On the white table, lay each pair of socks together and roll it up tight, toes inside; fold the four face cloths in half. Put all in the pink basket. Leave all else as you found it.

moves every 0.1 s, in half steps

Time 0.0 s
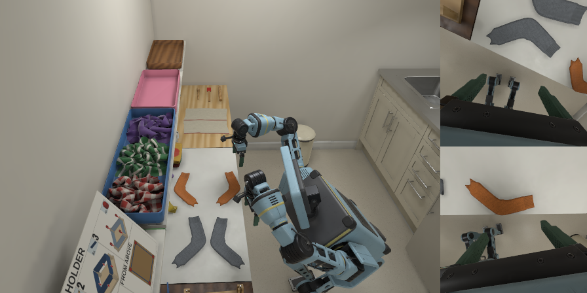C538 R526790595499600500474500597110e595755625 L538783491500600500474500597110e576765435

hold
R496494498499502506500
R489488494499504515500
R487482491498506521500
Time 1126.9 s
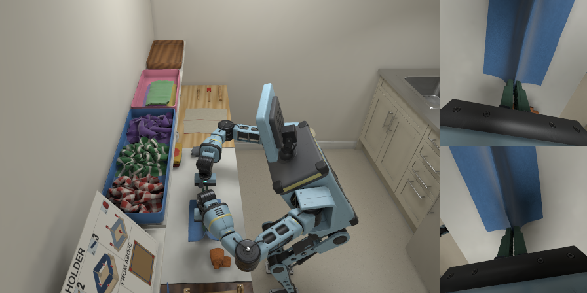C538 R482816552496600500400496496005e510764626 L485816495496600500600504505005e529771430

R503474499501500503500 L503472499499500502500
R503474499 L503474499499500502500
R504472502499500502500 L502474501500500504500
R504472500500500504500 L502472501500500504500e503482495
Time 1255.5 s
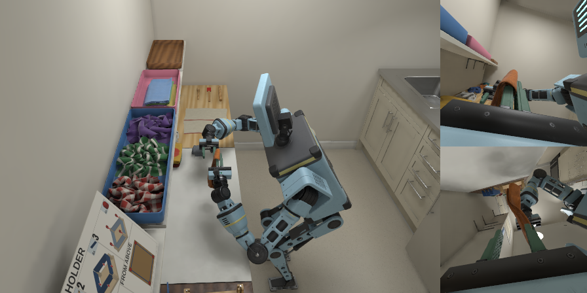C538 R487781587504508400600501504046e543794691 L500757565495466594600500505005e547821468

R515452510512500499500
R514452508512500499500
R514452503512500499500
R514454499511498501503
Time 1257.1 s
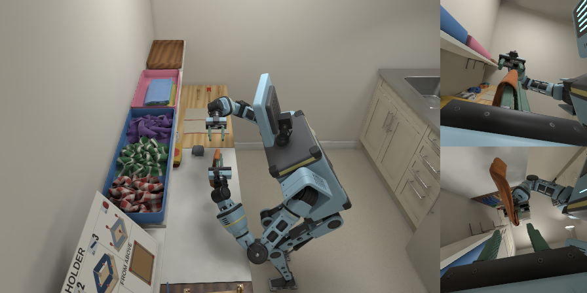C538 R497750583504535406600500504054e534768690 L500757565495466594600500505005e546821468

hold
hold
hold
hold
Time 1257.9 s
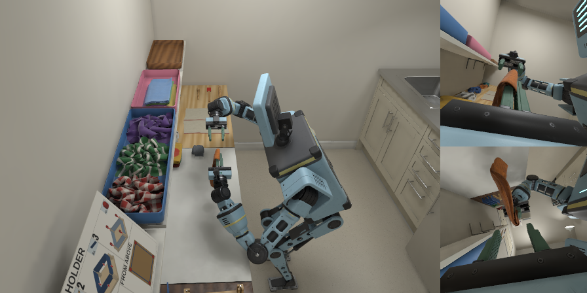C538 R497750583504534406600500504054e534768690 L500757565495466594600500505005e546821468

hold
hold
hold
hold
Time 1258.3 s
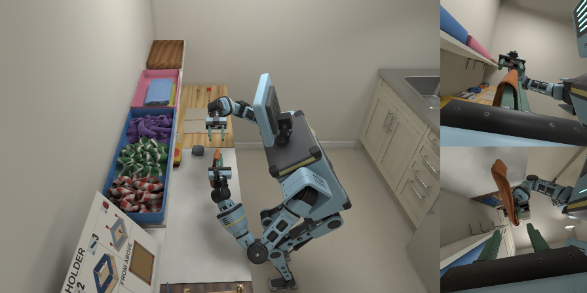C538 R497750583504534406600500504054e534768690 L500757565495466594600500505005e546821468

hold
hold
hold
hold
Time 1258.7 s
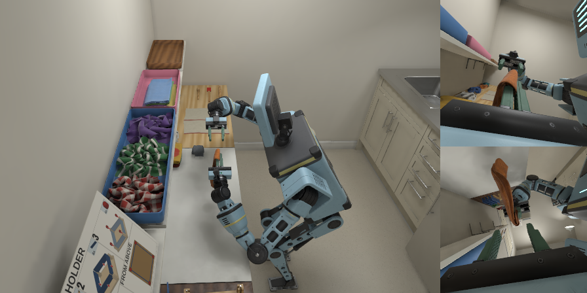C538 R497750583504534406600500504054e534768690 L500757565495466594600500505005e546821468

hold
hold
hold
hold
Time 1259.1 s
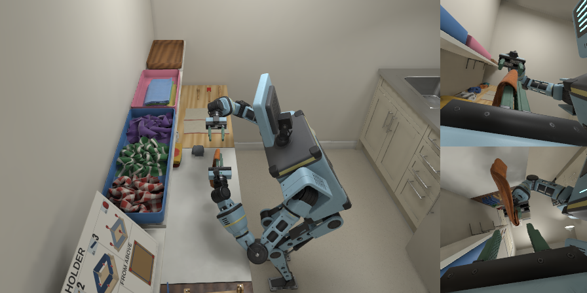C538 R497750583504534406600500504054e534768690 L500757565495466594600500505005e546821468

hold
hold
hold
R502504492
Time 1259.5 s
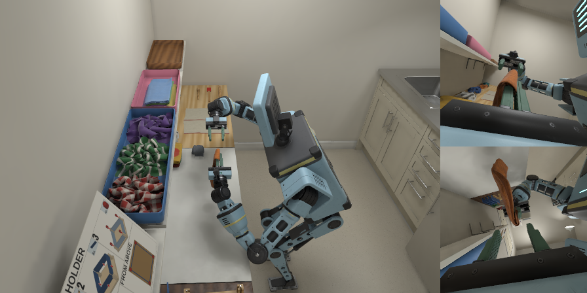C538 R497750583504534406600500504054e534768690 L500757565495466594600500505005e546821468

R502508483
R502512471
R503514465498500499497
R505514462
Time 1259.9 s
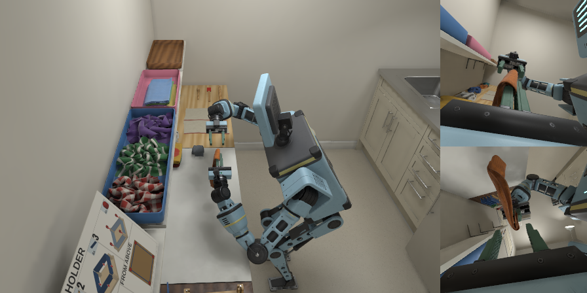C538 R498753576504534406600500504051e531769688 L500757565495466594600500505005e546821468

R504514463
R503514465
R504514468499500502497
R503512472
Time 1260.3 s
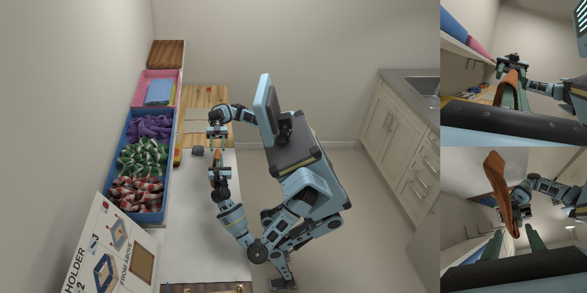C538 R499756569504534406600500505048e528770684 L500757565495466594600500505005e546821468

R502508479500500500497
R502504488
R500502496500500500497
R500500500
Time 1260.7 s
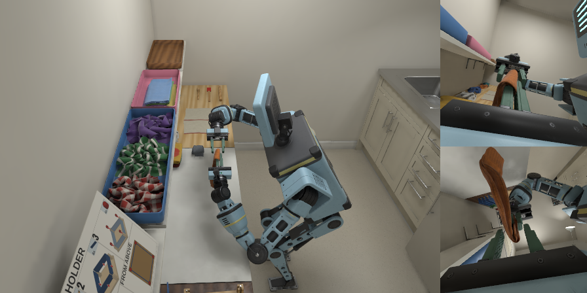C538 R499756566504534406600500505042e526771683 L500757565495466594600500505005e546821468

R500500500500500500497
hold
R502500501500500500497
hold
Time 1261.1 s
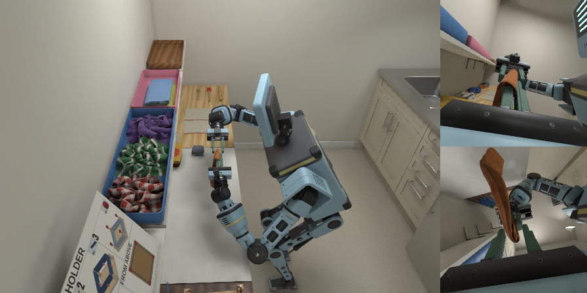C538 R499756567504534406600500505036e527771683 L500757565495466594600500505005e546821468

R500500500500500500497
hold
R500500500500500500497
hold
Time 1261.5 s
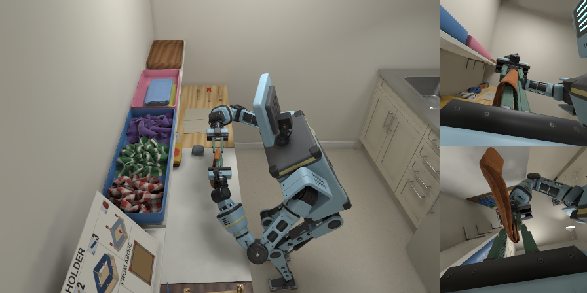C538 R499756566504534406600500505030e527771683 L500757565495466594600500505005e546821468

hold
hold
R500500500500500500497
hold
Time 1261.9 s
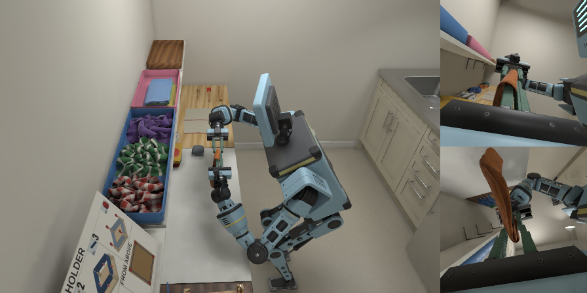C538 R499756567504534406600500505027e527771683 L500757565495466594600500505005e546821468

R500500500500500500497
hold
R500500500500500500497
hold
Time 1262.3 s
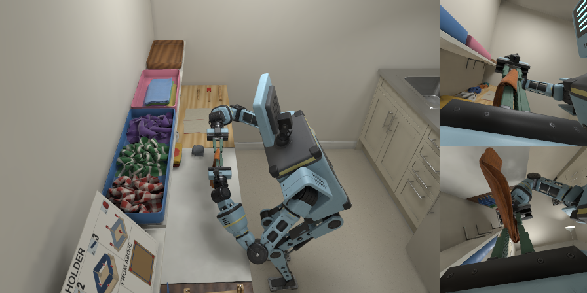C538 R499756567504534406600500505021e527771683 L500757565495466594600500505005e546821468

R500500500500500500497
hold
R500500500500500500497
hold
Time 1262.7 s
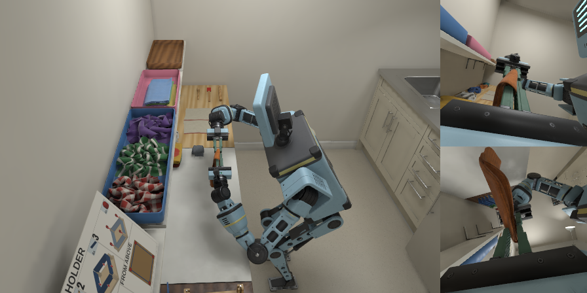C538 R499756567504534406600500505015e527771683 L500757565495466594600500505005e546821468

R500500500500500500497
hold
hold
hold
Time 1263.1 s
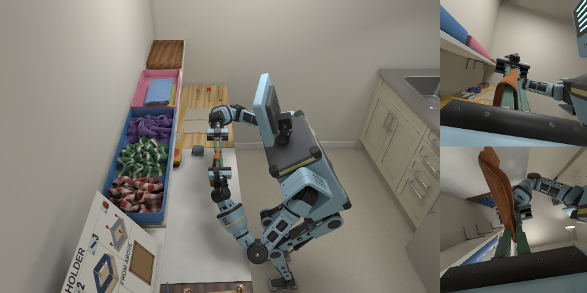C538 R499756567504534406600500505012e527771683 L500757565495466594600500505005e546821468

R500500500500500500497
R500500500500500500508
R500500500500500500497
R500500500500500500497
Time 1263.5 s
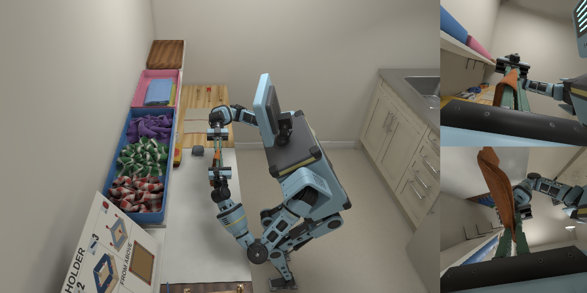C538 R499756567504534406600500505011e527771683 L500757565495466594600500505005e546821468

hold
hold
hold
hold
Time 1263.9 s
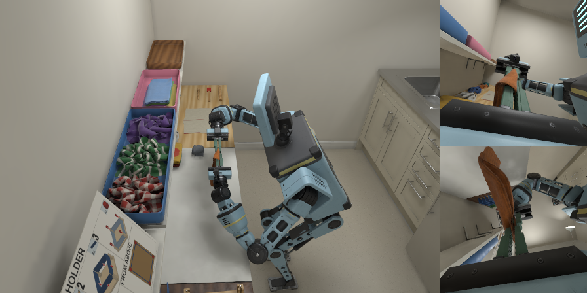C538 R499756567504534406600500505007e527771683 L500757565495466594600500505005e546821468

hold
hold
hold
hold
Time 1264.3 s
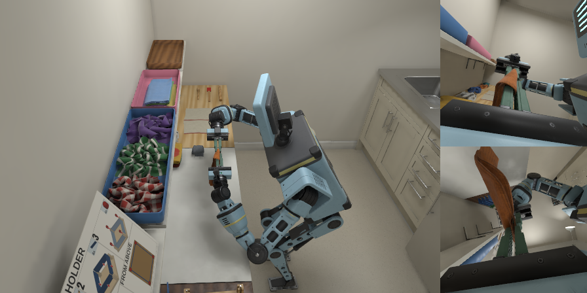C538 R499756567504534406600500505007e527771683 L500757565495466594600500505005e546821468

hold
hold
hold
L500500500500500500509
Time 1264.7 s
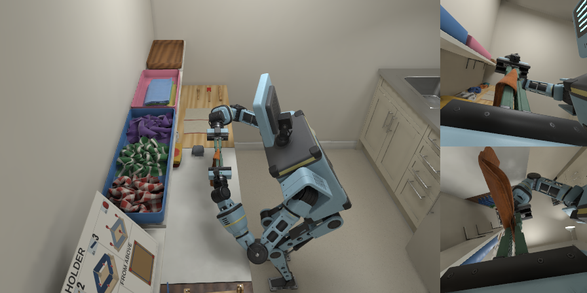C538 R499756567504534406600500505007e527771683 L500757565495466594600500505005e546821468

hold
hold
hold
L500502496
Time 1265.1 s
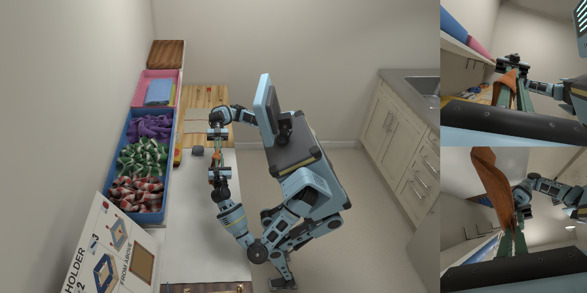C538 R499756567504534406600500505007e527771683 L500757565495466594600500505014e546821468

L500502491
L501504485
L500508479
L500510475
